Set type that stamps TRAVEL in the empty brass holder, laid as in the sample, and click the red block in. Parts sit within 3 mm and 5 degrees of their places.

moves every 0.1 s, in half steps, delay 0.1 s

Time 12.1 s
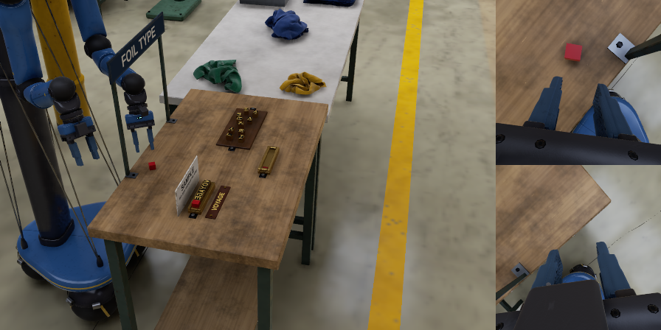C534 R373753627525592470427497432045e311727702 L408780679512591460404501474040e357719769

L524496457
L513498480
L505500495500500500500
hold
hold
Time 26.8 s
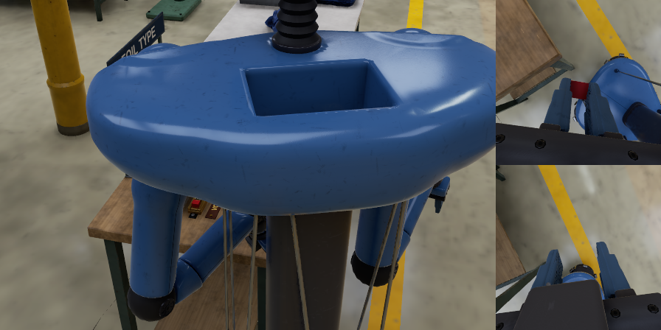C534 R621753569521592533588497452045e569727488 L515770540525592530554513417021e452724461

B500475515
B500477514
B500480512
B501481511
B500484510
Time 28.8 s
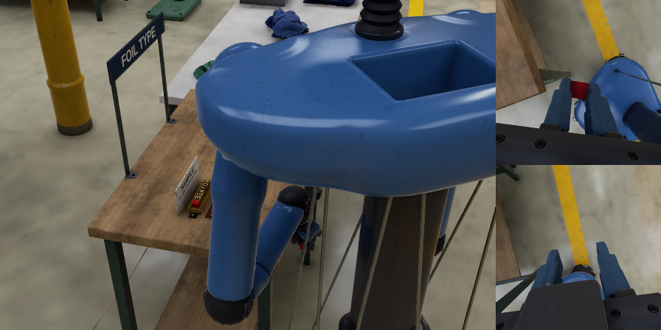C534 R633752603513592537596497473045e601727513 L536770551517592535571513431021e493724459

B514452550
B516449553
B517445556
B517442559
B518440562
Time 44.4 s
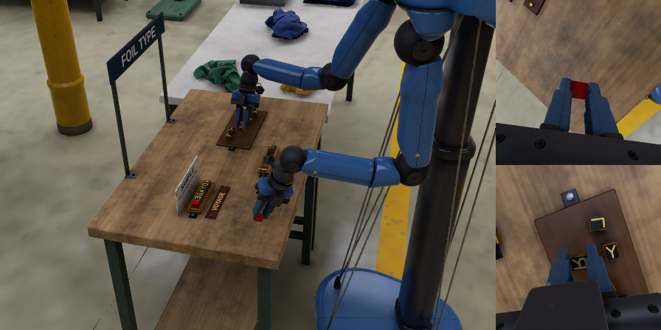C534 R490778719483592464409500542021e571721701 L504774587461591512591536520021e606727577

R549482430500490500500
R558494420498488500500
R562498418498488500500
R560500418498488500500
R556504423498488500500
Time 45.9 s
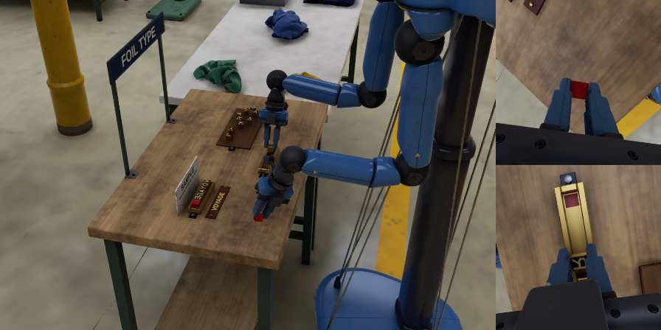C534 R515780685489592461403500526021e598728686 L504774587461591513591536520021e606727577

R499514504
R500512502
R502512502
R502508502
R501504504
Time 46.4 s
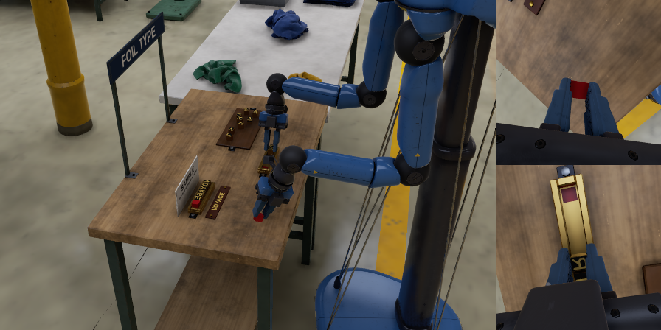C534 R515784686489592461403500526021e598728686 L504774587461591513591536520021e606727577

R503502507
hold
R502500502
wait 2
R500500502500500498510
R500500502500500500508
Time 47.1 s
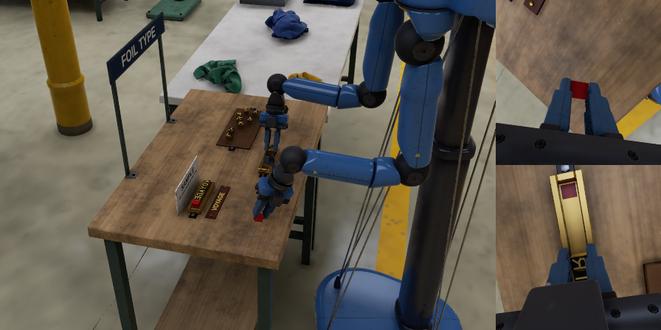C534 R516784687489592461403500526021e598728686 L504774587461591513591536520021e606727577

R500500500500500500500
hold
hold
hold
R500496500
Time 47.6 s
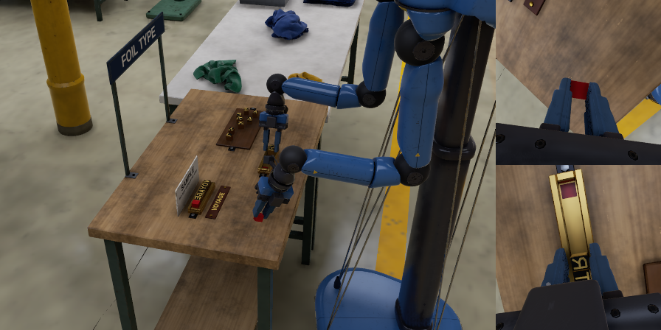C534 R515784687490592461403500526029e598728686 L504774587461591513591536520021e606727577

R500490500
R499482504500502500500
R497476510502506500500
R490476527506520503500
R482478554510540503500
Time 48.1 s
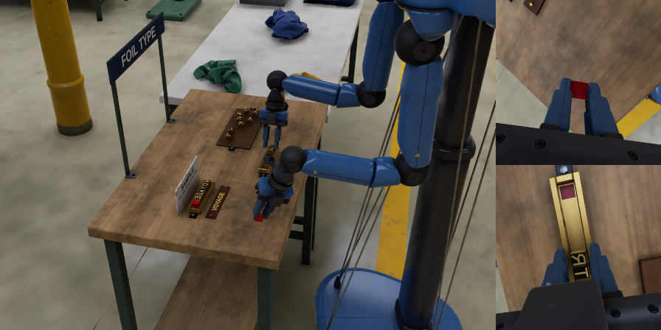C534 R515780689488592463405500530029e598728686 L504774587461591513591536520021e606727577

R474484579510558503500
R465492600507572505500
R462496610505580507500
R459498613501582506500
R459502613497580504500
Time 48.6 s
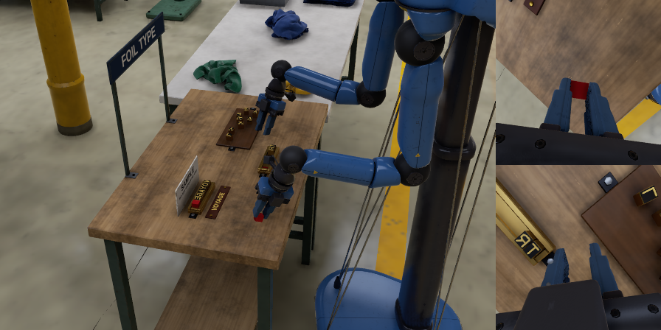C534 R506777713467593483441493580029e596727687 L504774587461591513591536520021e606727577

R461504614493580503500
R464506606492574503500
R468508594492564501500
R475510571494548501500
R486508542496530501500
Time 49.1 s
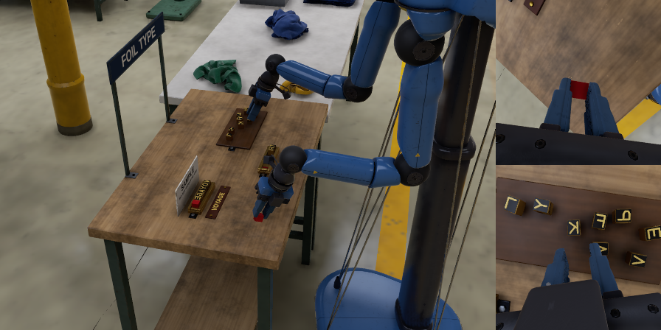C534 R496779742460592502504499600029e585725696 L504774587461591513591536520021e606727577

R493504517498514500500
hold
hold
R500500498
hold
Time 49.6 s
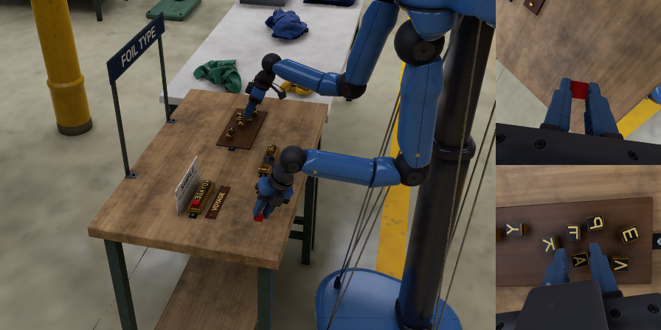C534 R495780745460592505514501599029e584725697 L504774587461591513591536520021e606727577

hold
R500508500
R502518498
R502522498
R502520498
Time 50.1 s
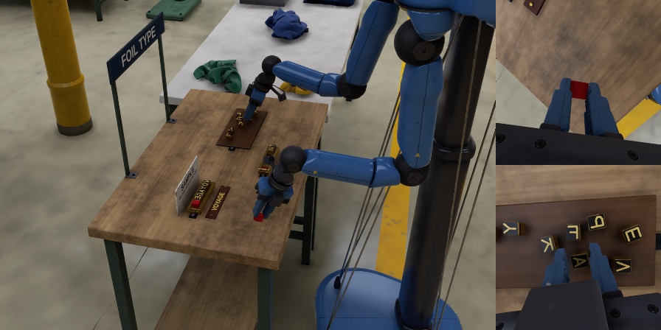C534 R495783745460592505514501599029e584725697 L504774587461591513591536520021e606727577

R500514500
R500508500500500500483
hold
R500500500
hold
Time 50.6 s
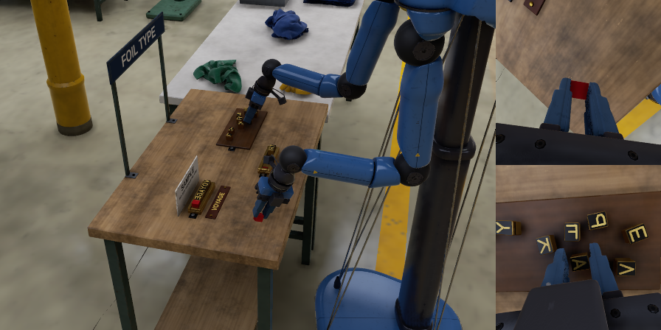C534 R495785745460592505514501599029e584725697 L504774587461591513591536520021e606727577

hold
hold
R500498500
R500490500
R500478498
R503466492502496500500
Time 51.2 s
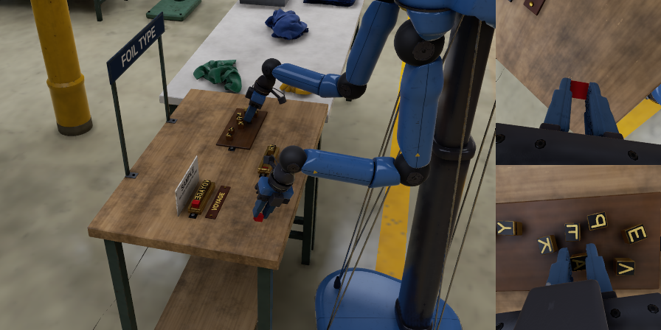C534 R495783745460592505514501599021e584725697 L504774587461591512591536520021e606727577

R507460483502488500500
R512462457504472501500
R519468428508456499500
R526480403508440499500
R533492388508430497500
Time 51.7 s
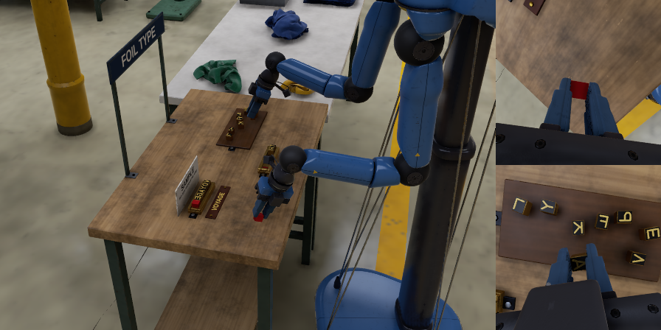C534 R499774730460592497481495598021e591727691 L504774587461591512591536520021e606727577

R533498382507426497500
R533500382503424496500
R534500380499422496500
R533500382497422495500
R530504389493426495500
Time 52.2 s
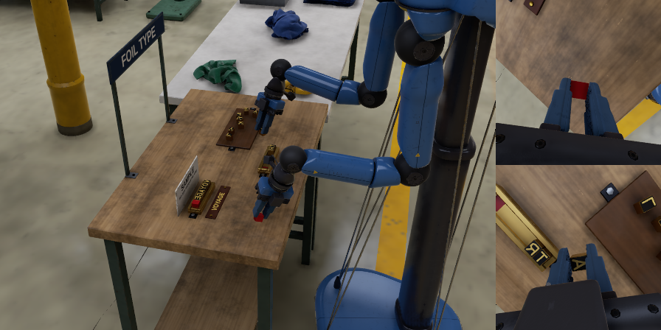C534 R509774697474593475421494561021e599728685 L504774587461591512591536520021e606727577

R527510401489434494500
R520516430489452494500
R512520459492472497500
R505520480496488499500
R501514494
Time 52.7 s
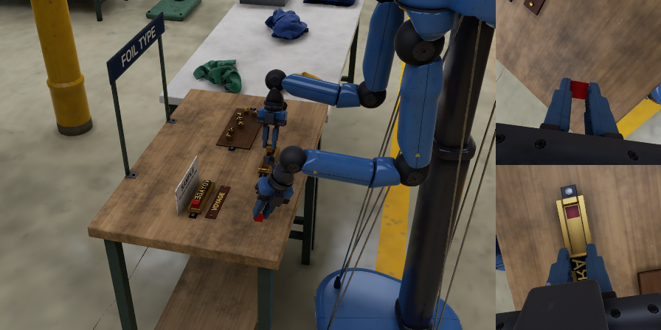C534 R514779681490592461403500526021e598728685 L504774587461591513591536520021e606727577

R500506500
R500502500500500500500
R500500500
hold
R500500502
R501506504
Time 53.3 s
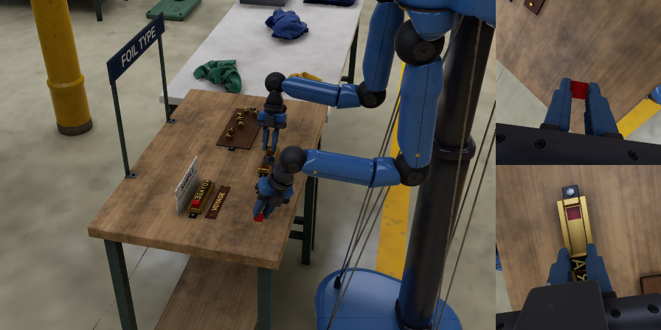C534 R514780681490592461403500526021e598728686 L504774587461591513591536520021e606727577

R503512507
R501514504
R500512502
R500510500
R502508500
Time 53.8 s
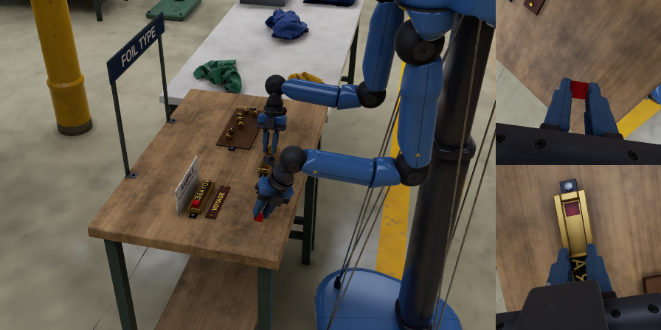C534 R514783682490592461403500526021e598728686 L504774587461591513591536520021e606727577

R501506504
R503502508
hold
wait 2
R500500502500500500510
R500500502500500500508
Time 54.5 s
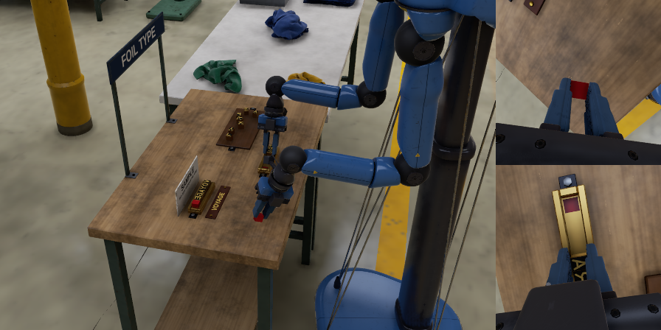C534 R514784683490592461403500526021e598728686 L504774587461591513591536520021e606727577

hold
hold
hold
hold
R500496498
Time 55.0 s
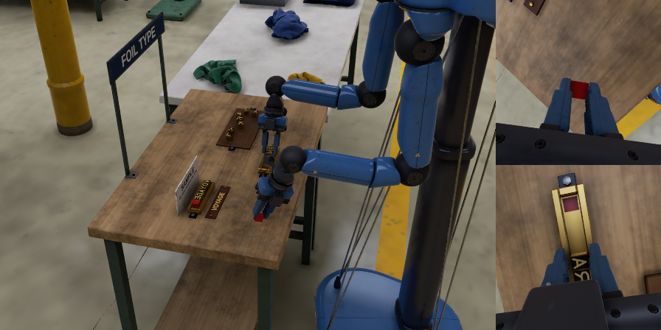C534 R514784683490592461403500526029e598728686 L504774587461591513591536520021e606727577

R500490498
R500484502500502500500
R501476510502506500500
R498474530506518501500
R492478557510538503500
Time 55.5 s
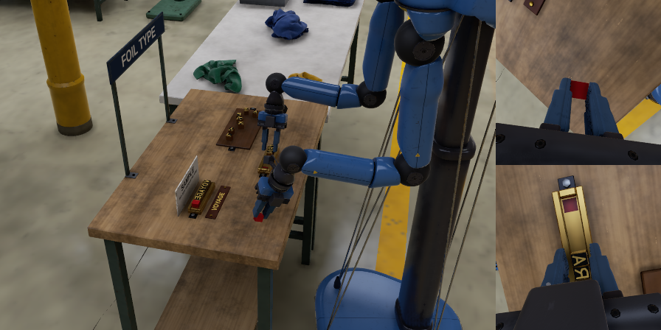C534 R514780685488592463404499530029e599728685 L504774587461591513591536520021e606727577

R488484585511556506500
R487492603511566508500
R487498615509572507500
R485498619503576505500
R482500621499576504500
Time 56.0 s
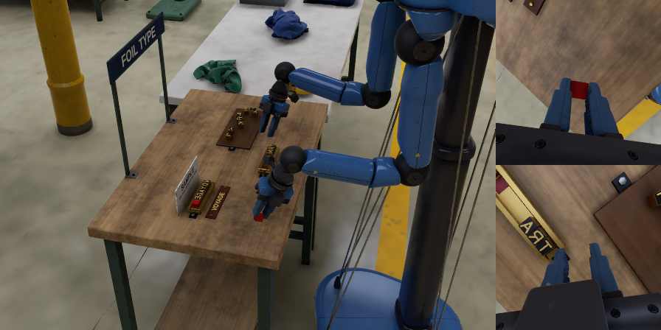C534 R511777710467593484437491577029e601728685 L504774587461591513591536520021e606727577

R482500621498574502500
R484502621494574499500
R484504621490574499500
R486508613490568497500
R486510599493560493500
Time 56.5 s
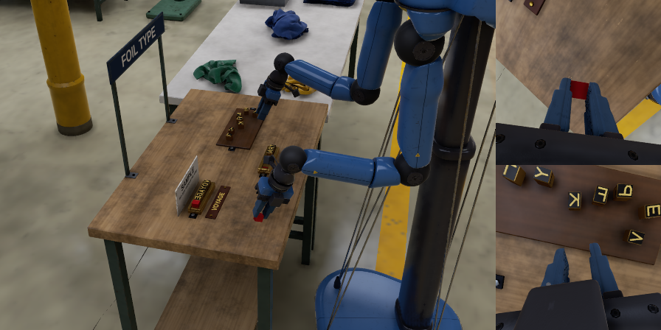C534 R506778743463593503501497600029e589726694 L504774587461591513591536520021e606727577

R489510573493546493500
R494508544497526495500
R497506518500512498500
hold
hold
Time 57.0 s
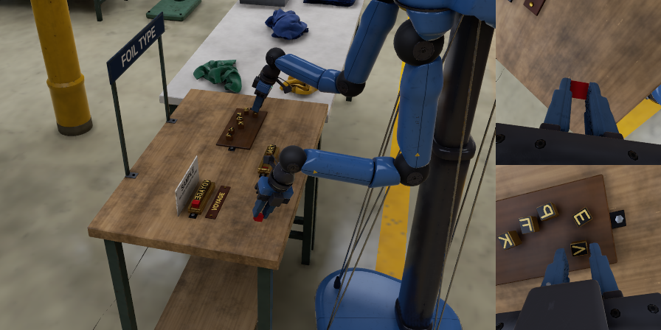C534 R504780757469595510531500595029e583725700 L504774587461591512591536520021e606727577

R502498500
hold
R500506500
R500514500
R500520498
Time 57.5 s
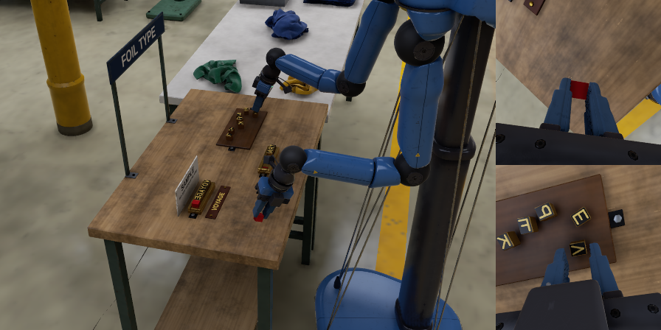C534 R504781757469595510530500595029e583725700 L504774587461591513591536520021e606727577

R500520498
R500518500
R500512500
R500504500500500500483
hold
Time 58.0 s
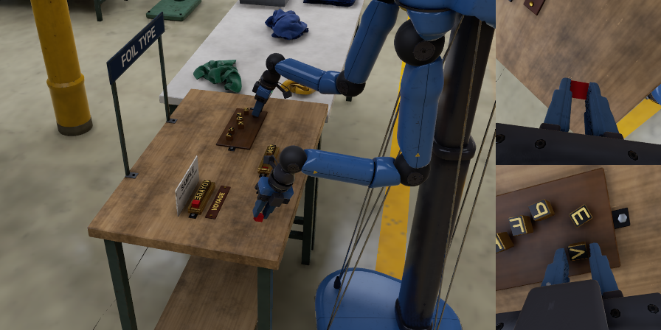C534 R504786757469595510530500595029e583724700 L504774587461591513591536520021e606727577

hold
hold
hold
hold
R500494500
R500486500
